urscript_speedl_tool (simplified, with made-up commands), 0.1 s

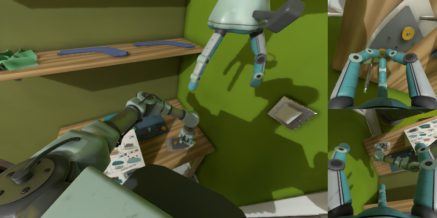R 130 127 252, 0 100 0, -91 0 42, 142, tips 0 -82 147, 71 41 147, -71 41 147. L 153 695 395, 0 100 0, -99 0 11, 14, tips 0 16 147, 13 -8 147, -13 -6 147. Base. Camera 746, 0 70 72, 100 0 0

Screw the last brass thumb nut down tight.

right: speedl(in_tool([0.000, 0.000, 0.000, 0.00, 0.00, 0.00]), a=5)
right: rq_move(0)
right: set_thumb([0.000, 0.000, 0.000])
right: set_index([0.000, 0.000, 0.000])
right: set_middle([0.000, 0.000, 0.000])
left: speedl(in_tool([0.002, -0.005, -0.024, 0.01, -0.01, 0.49]), a=5)
left: rq_move(226)
left: set_thumb([0.000, 0.000, 0.000])
left: set_index([0.000, 0.000, 0.000])
left: set_middle([0.001, -0.013, 0.004])
set_base([0.000, 0.000, 0.00])
